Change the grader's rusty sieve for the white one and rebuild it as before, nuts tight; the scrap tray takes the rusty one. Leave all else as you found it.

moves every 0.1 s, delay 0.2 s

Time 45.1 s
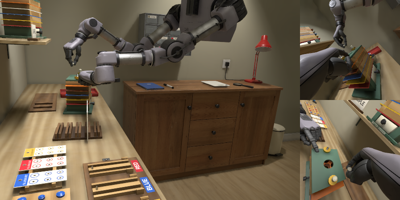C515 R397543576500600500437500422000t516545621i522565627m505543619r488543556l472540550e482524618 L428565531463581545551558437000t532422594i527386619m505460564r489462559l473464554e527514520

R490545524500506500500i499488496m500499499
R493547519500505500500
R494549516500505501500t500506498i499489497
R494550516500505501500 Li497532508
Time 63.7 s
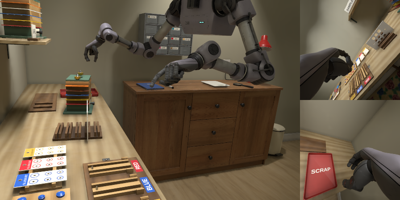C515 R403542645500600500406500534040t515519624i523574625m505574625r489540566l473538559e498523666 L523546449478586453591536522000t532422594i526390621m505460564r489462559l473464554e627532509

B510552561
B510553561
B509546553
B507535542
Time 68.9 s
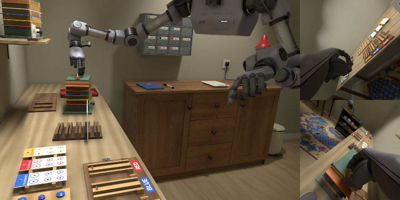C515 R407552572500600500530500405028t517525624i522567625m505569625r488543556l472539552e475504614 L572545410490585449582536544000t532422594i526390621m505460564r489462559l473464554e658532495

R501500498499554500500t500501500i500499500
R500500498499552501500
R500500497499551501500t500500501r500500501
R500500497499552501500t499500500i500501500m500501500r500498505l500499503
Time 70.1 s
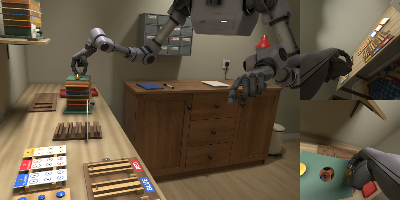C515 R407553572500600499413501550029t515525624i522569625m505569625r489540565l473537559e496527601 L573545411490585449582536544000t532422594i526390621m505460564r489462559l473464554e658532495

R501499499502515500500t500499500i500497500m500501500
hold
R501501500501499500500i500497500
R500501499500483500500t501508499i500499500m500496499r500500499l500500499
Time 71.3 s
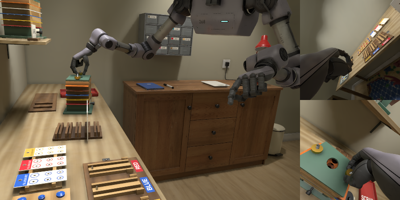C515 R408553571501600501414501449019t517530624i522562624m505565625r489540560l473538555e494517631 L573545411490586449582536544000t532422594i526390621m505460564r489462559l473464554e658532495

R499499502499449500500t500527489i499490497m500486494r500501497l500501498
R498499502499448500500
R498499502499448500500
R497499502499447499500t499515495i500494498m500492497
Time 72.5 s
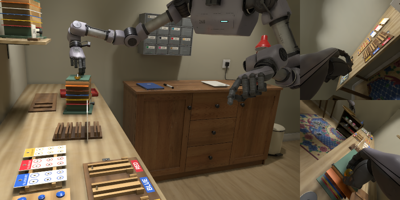C515 R408552572500600500543500410026t517526624i522565624m505568625r489540557l473537554e473502609 L572545411490585449582536544000t532422594i526390621m505460564r489462559l473464554e658532495

R499501500501532500500i500500499
R500501500501548500500i500499500
R502501499500553500500
R501500498499553501500
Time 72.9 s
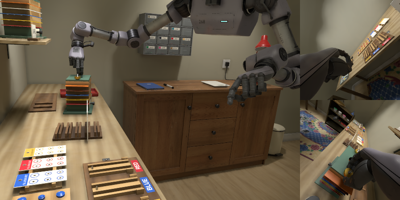C515 R408553572500600502504502400027t517526623i522567624m505568625r489540557l473537554e479506623 L572545411490586449582536544000t532422594i526390621m505460564r489462559l473464554e658532495

R500499498498551501500i500498500
R500500498499550501500
R499500498500552501500t500499500i500501500r500500502l500500501
R499500498500554502500
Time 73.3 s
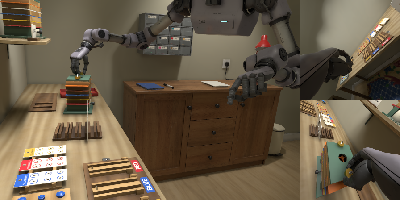C515 R408552572501600501433501426026t517526623i522566625m505568625r489540557l473537554e490509637 L572545411490586449582536544000t532422594i526390621m505460564r489462559l473464554e658532495

R498500499500555502500r500500501
R498500500500556501500i500501500m500501500r500500503l500500502
R498500500501556500500t499500501i500502501r500500505l500500503
R499500500501556500500i500501501m500498500r500500506l500500505
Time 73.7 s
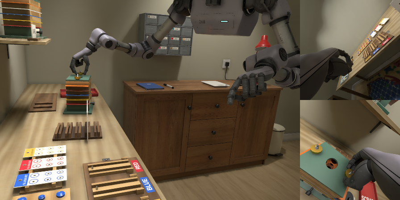C515 R407552571500600499400500498028t517525623i522567624m505568625r489540560l473537555e497524620 L572545411490585449582536544000t532422594i526390621m505460564r489462559l473464554e658532495

R500500499502556500500t499498501i500497501m500496501
R500500500502550500500t499498500i500495500m500496500l500500502
R500500499502530500500t499502500i500499500m500500499r500500501
Rt500508499i500498499m500497498r500500499l500500499
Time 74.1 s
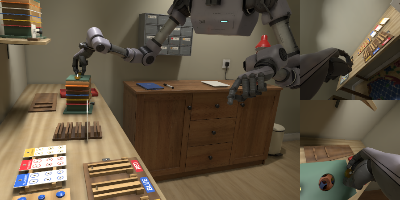C515 R407552571499600499433500574028t515523624i522564626m505567626r489540565l473537560e494526593 L572545410490585449582536544000t532422594i526390621m505460564r489462559l473464554e658532495

Rt501515497i500496498m500493497r500500497l500500497
R501500500500494499500t502520494i499491497m500490497
R501500500500475499500r500500497l500500497
R501500500500457500500i499491498m500489497r500500497l500500498
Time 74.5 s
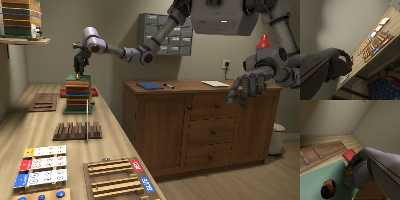C515 R407552571500600500433500574023t515528624i522564625m505567625r489540563l473537557e494526591 L572545410490585449582536544000t532422594i526390621m505460564r489462559l473464554e658532495

R501500501500447500500t501516495m500489496l500500498
R501499501500444500500t499516495r500500497l500500498
R501499501500445500500r500501497l500501498
R501500501499445499500
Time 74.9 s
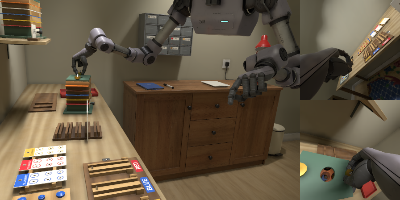C515 R408552571500600501400500501020t517529624i522562625m505565625r489540559l473537554e497526614 L573545410490586449582536544000t532422594i526390621m505460564r489462559l473464554e658532495

R501499502499444499500t498517495i500494498r500501498l500501498
R500499502499445499500
R500500502499446500500
R499499503499449500500m500491497r500501499l500501499
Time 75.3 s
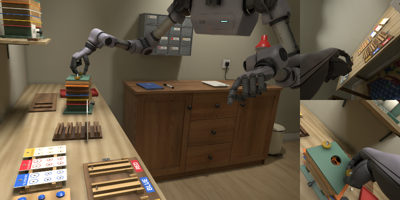C515 R408553571501600501432501427020t517529624i522561624m505565625r488541557l473539552e491511635 L572545411490586449582536544000t532422594i526390621m505460564r489462559l473464554e658532495

R498499503499449499500
R498499503499449499500t498515496i500495499m500492498
R497499502499447500500t499506499i500498500m500497499
R497499501500447500500t500499500i500499500m500500499r500499501l500499501
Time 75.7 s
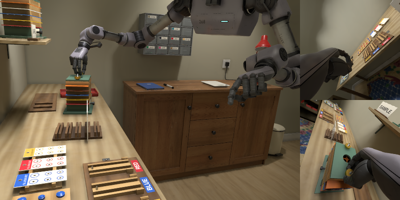C515 R409552572500600501492501400020t517529624i522562625m505565625r488542556l472540551e482505628 L573545411490585449582536544000t532422594i526390621m505460564r489462559l473464554e658532495

R499499500500462500500i500499499m500500499
R501499499500484499500t499499500i500499499m500501500
Rt499500499i500500499
Rt499499500i500501500m500503501
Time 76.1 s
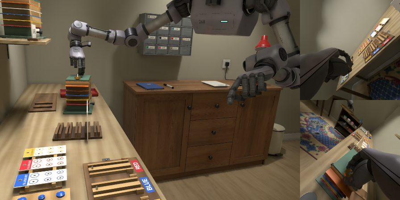C515 R408552572500600500543500410024t517526624i522564625m505566624r488541557l473539552e473503609 L572545411490585449582536544000t532422594i526390621m505460564r489462559l473464554e658532495

R499500500500502500500i500501500m500502500
R499500500501519500500t499499500m500501500
R499500500501540501500
R501501500500551500500
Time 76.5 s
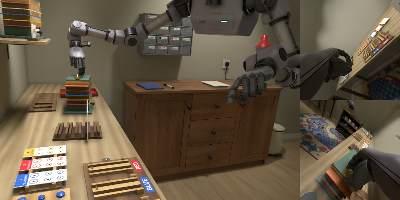C515 R408552572500600501533501406027t517525624i522565625m505568625r488541557l473539552e474504613 L572545410490585449582536544000t532422594i526390621m505460564r489462559l473464554e658532495

R501500499499553500500t500501500
R500500498499553501500
R500500498499551501500
R500500498499551501500
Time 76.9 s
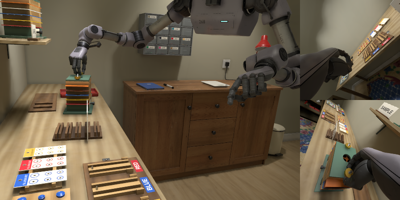C515 R408552572501600502458502409027t516525624i522566625m505568625r488541557l473539552e486506635 L572545411490586449582536544000t532422594i526390621m505460564r489462559l473464554e658532495

R499500498499552501500
R499500499500554501500
R499499499500556501500t501500500
R499500499501555501500t501500500i500502500r500500502l500500501
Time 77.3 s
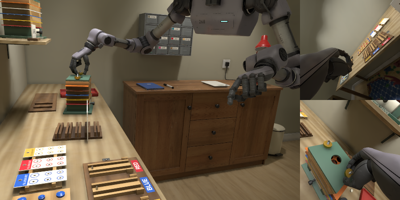C515 R408552572501600500403501475027t516525624i522565625m505568625r488541557l473539552e495518629 L572545411490585449582536544000t532422594i526390621m505460564r489462559l473464554e658532495

R498500500501556501500t499499500i500503500m500501500r500499505l500499504
R499500499501556500500i500498500m500497500r500499509l500499507
R499500500502556500500m500496500r500499507
R500499499502542500500m500496500
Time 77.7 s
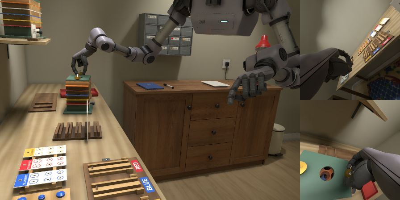C515 R407552572500600498417501555027t516525624i522566625m505567625r489540564l473537558e496527602 L572545411490585449582536544000t532422594i526390621m505460564r489462559l473464554e658532495

R501499499502520500500t500501500i500502500m500501500
Rt500508499i500499500m500496498r500500499l500500499
R501501500500500500500t501516497i500495499m500492497r500500497l500500497
R500501499500487500500t501519495i499491498m500490497
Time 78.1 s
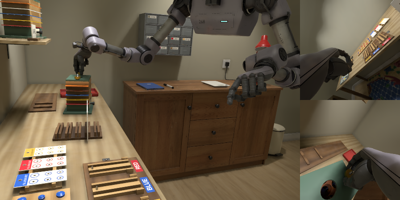C515 R407552572500600500435500576025t515527624i522566625m505567625r489540566l473538559e493526590 L572545411490585449582536544000t532422594i526390621m505460564r489462559l473464554e658532495

R500501500500467499500m500490496r500500497l500500497
R501501500500452499500t502518495i499492498m500487496r500500497l500500498
R501500501500446500500t501517495l500500498
R501500501500445500500r500500497l500500498
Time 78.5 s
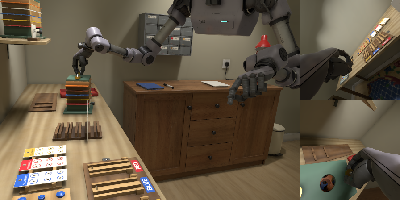C515 R407552571500600500405500532020t517529624i522562624m505565625r489540561l473538555e496528602 L572545410490586449582536544000t532422594i526390621m505460564r489462559l473464554e658532495

R501500501499445500500t499518494m500490496r500501497l500501498
R501500502499446500500
R501500502499444500500r500501498l500501498
R500500502499445499500
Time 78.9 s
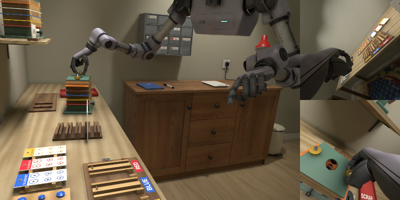C515 R408552571500600501407500463019t517529624i522562625m505565625r488541558l473538553e495518630 L573545411490586449582536544000t532422594i526390621m505460564r489462559l473464554e658532495

R500500503499448499500t498518494r500501498l500501498
R499500503499449499500
R498500503499448500500
R498500502499447500500t498512497i500496499m500493498r500501500
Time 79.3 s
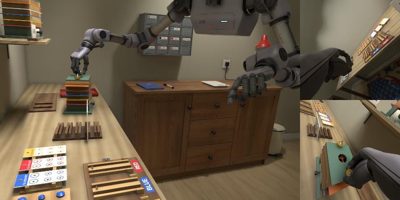C515 R409552572500600501461501408019t517529624i522562625m505565625r488542556l472539551e486506635 L573545411490585449582536544000t532422594i526390621m505460564r489462559l473464554e658532495

R497500502500445500500t499503500i500499500m500498500r500500501
R498499501500451499500t500499500i500499500m500501500
R500499499500471499500i500499500
R501499499500490499500t499499499i500499499
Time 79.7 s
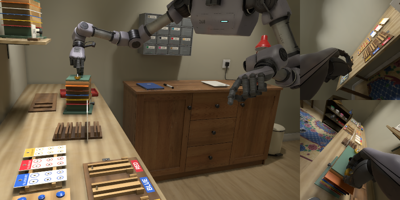C515 R408552573499600500535500406022t518528624i522564625m505566625r488542557l472540551e474503613 L572545410490585449582536544000t532422594i526390621m505460564r489462559l473464554e658532495

Ri500501499m500502500
Rt499499500i500502500m500503500
Ri500502500
R500500500t500499500
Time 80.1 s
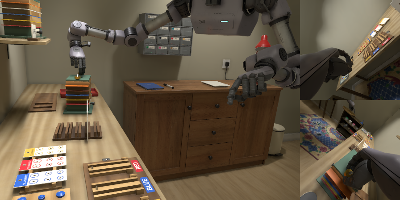C515 R408552572500600500543500410026t517526624i522565625m505567625r488542557l472540551e473502609 L572545411490585449582536544000t532422594i526390621m505460564r489462559l473464554e658532495

R499501500501516500500
R499501500501539501500
R501501501500552501500
R502500499499553500500t500501500i500499500
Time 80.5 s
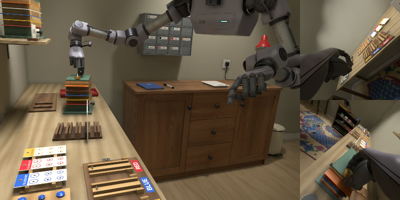C515 R408552573500600502508502400028t518525624i522567625m505569625r488542557l472540551e477505619 L572545411490586449582536544000t532422594i526390621m505460564r489462559l473464554e658532495

R500500498499552500500
R500499497499552501500
R500500498499551501500l500500501
R499500498499553501500t499500500i500501500r500499502l500499502
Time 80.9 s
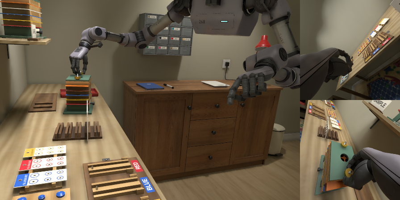C515 R408552572501600501436502423027t518525624i522566625m505569625r488542557l472540551e488507636 L572545411490586449582536544000t532422594i526390621m505460564r489462559l473464554e658532495

R499500498500556501500i500502500r500499503l500499503
R499500499500556502500
R499500499500555501500t499500500r500499502l500499502
R498500500501555500500t499499500i500501500r500499504l500499503
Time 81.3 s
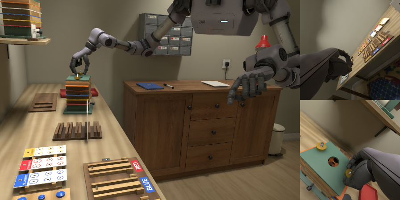C515 R408552571500600499401500484028t517525624i522568625m505569625r488541560l473539554e496522624 L572545411490585449582536544000t532422594i526390621m505460564r489462559l473464554e658532495

R498499500501556500500t498501500i500499500m500497500r500499506l500499505
R499500499502555500500t499499500i500497500m500495500
R500500500502545500500l500500503
R501499499502523500500i500497500m500499500
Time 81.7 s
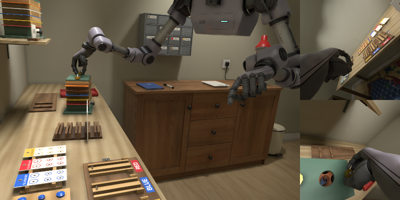C515 R407552571500600499427501568027t515525624i522566625m505567626r489540566l473537559e495527596 L572545411490585449582536544000t532422594i526390621m505460564r489462559l473464554e658532495

R501500500501505500500t500501500i500501500m500498499
Rt500507499i500499500m500495498r500500499l500500499
R501501500500489500500t501514497i500495499m500491497r500500497l500500497
R501501500500469500500t502519495i499492498m500489496
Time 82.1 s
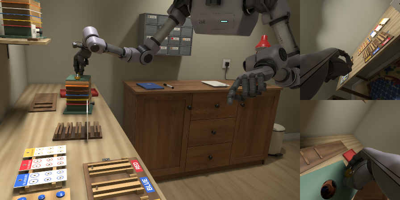C515 R407552572500600500435500576026t515526624i522566625m505567626r489540566l473538559e493526590 L572545411490585449582536544000t532422594i526390621m505460564r489462559l473464554e658532495

R501500500500454500500t501514496i500494498m500490496r500500497l500500497
R501500500500446500500t500511497i500496499r500500497l500500498
R501500501500446500500t499513497i500495499m500490497l500500498
R501499501500444500500t499515496m500490497r500500497l500500498
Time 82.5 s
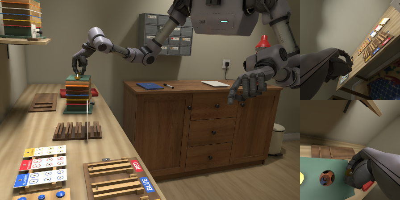C515 R407552571500600500403500526020t517529623i522562624m505565625r489540562l473538556e497527608 L573545410490586449582536544000t532422594i526390621m505460564r489462559l473464554e658532495

R501499501500443500500t499517495i500495498r500501497l500501498
R501500502499445499500m500490496l500501498
R500500502499446499500t498517495r500501498l500501498
R500500503499449499500
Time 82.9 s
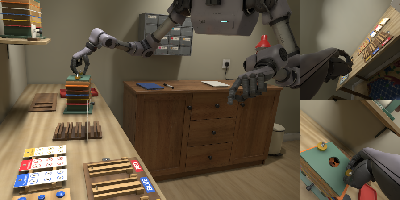C515 R408552571500600501416501445020t517529624i522562624m505565625r488541558l473538553e493514634 L573545411490586449582536544000t532422594i526390621m505460564r489462559l473464554e658532495

R499499503499450499500r500501498l500501499
R498499503499449499500
R498499502499447500500t498512497i500497500m500493498
R497499502499445500500t499503499i500499500m500498499r500500501
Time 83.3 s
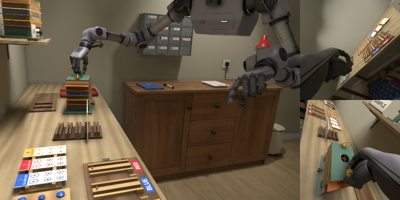C515 R409552572500600501477501403020t517529624i522562624m505565625r488542556l472539552e484505632 L573545411490585449582536544000t532422594i526390621m505460564r489462559l473464554e658532495

R498499501499451499500t500499500i500499500m500501500r500499501l500499500
R499499499500469499500i500499499
Rt499499500i500499499
Rt499500500i500500499m500501500
